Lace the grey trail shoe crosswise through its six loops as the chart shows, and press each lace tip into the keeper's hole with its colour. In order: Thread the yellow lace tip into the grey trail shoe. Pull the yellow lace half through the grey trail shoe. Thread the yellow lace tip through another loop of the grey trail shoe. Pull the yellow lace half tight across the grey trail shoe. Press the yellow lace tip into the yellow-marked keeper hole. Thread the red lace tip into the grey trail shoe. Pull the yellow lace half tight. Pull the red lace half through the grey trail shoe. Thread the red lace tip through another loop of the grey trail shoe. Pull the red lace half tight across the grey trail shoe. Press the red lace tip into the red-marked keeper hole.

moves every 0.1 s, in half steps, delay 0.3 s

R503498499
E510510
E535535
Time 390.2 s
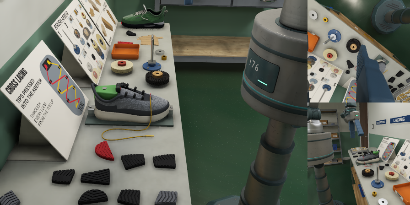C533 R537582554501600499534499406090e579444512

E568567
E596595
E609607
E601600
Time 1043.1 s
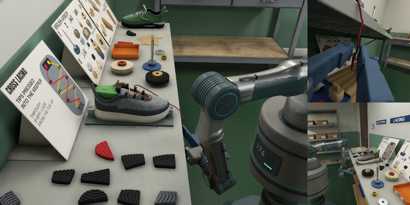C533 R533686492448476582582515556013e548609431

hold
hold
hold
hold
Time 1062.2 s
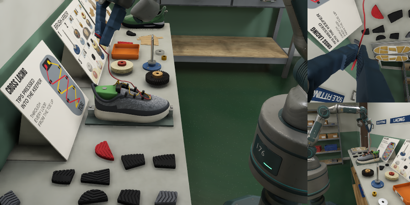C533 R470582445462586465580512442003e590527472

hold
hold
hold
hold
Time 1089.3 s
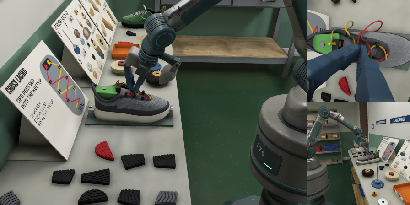C533 R488637479468591525592536485002e589527470

hold
hold
hold
R501498498501492498500
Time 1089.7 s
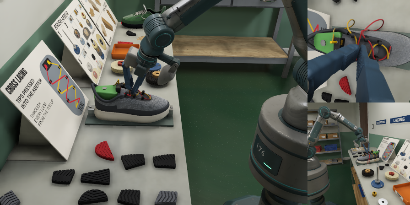C533 R487637478468591525592536485002e589528469

R500496498503486497500
R500496498505484497500
R500496498505482495500
R499498496506482497500
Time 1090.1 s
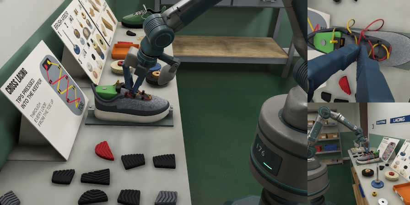C533 R487637478468591525592536486002e589528469

R499498494506484499500
R501498492506484500500
R500498494504484500500
R500498496502490502500
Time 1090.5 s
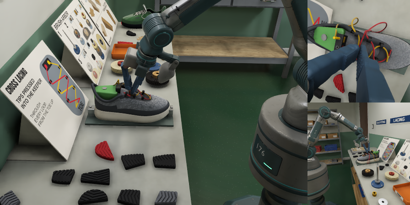C533 R486637477468592524594533501002e588528469

hold
hold
hold
R506490500
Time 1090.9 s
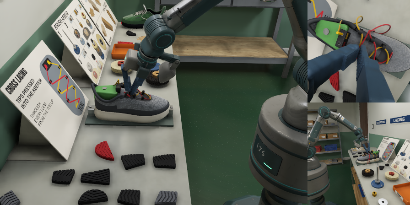C533 R486637476465591523594533511002e589528469

R508482500
R508480496494504500500
R508484488488512500500
R508490478476522498500
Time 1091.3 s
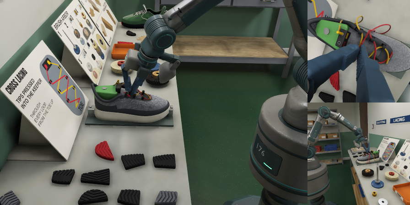C533 R486637476465591523594533511002e589527469

R505496468464532499500
R502500466458536499500
R501504466460534499500
R501502477475522499500
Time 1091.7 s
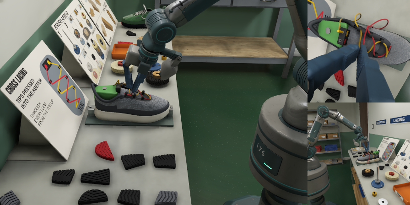C533 R487633474467593518594533500002e591526470

hold
R502496499498500501500
hold
hold
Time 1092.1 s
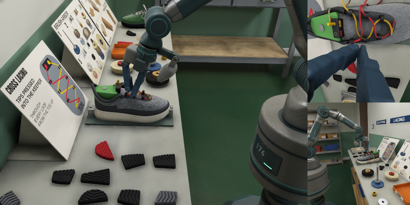C533 R487634467470595501591529470002e590527471

R506496505513500496508
R508494512527502492500
R506490513533502492500
R507490517535502491500
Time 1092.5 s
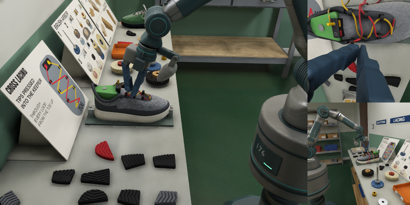C533 R487634467470595500591528470002e590527472

R510490524546504485500
R512492532559504481500
R513500534565504481500
R513506533562504483500
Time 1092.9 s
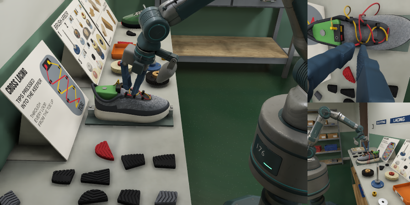C533 R488633470476595521592529475010e588528467

R510504522541504490500
hold
hold
hold
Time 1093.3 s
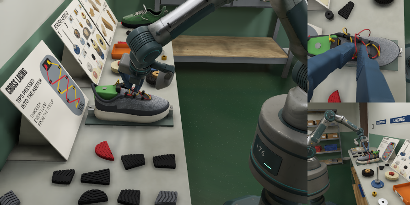C533 R490633478489579560595525484010e579536459

R499506503
R498514505
R498514507
R500510506
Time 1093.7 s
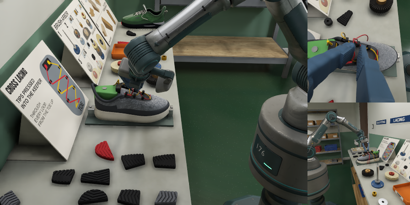C533 R491633479491575566596525485010e577537457

R501508508
R501508508
hold
hold
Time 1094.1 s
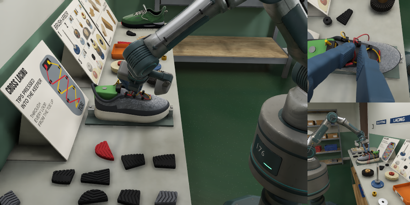C533 R490636480491575566596525485010e575538458

hold
hold
R498496501
R496496501
R498496501
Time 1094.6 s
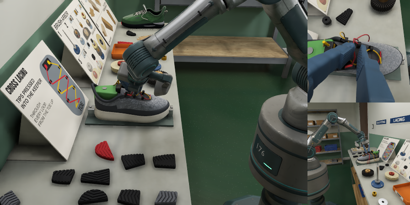C533 R490638481491575566596525485010e575539458

R500496500
hold
hold
hold
